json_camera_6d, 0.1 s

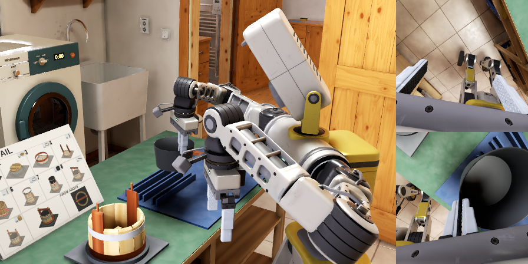R -49 55 1502, -6 90 42, -44 -40 80, 4. L 43 175 944, -2 94 34, -19 -34 92, 110. Base. Camera 1638, 2 -94 -34
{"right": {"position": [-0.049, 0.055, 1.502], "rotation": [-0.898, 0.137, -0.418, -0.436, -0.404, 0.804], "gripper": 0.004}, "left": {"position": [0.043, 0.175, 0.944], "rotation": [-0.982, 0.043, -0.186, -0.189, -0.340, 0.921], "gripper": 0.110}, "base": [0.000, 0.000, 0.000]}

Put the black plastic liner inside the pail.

{"right": {"position": [-0.078, 0.055, 1.444], "rotation": [-0.801, 0.186, -0.570, -0.593, -0.378, 0.711], "gripper": 0.000}, "left": {"position": [0.042, 0.175, 0.944], "rotation": [-0.982, 0.043, -0.185, -0.189, -0.342, 0.921], "gripper": 0.110}, "base": [0.000, 0.000, 0.000]}
